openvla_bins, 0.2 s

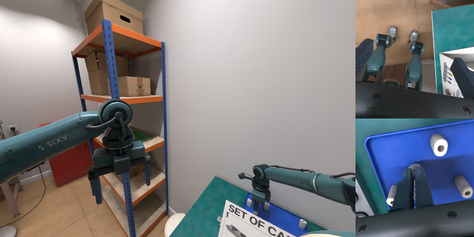R 394 449 601, -1 97 24, 59 -19 79, 4. L -142 189 322, 0 97 24, 88 -11 46, 110. Base. Camera 633, 0 -97 -24

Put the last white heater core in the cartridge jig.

128 113 112 128 87 118 1 128 128 128 128 128 128 255 128 128 128
